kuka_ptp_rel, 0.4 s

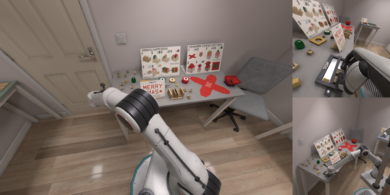R joints -70 43 84 -68 87 139, 436 518 29, 36 17 -92, 42 -91 -1, 5, tips 25 48 154, 25 85 156, 9 64 89, -14 61 79, -31 59 72. Torso joints 460. Base. Camera 13 184 721, 60 21 -77, 33 -95 0

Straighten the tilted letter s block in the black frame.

PTP_REL {A1 -0.19, A2 1.05, A3 -1.78, A4 0.12, A5 1.50, A6 -1.80}
GRIP(0.0)
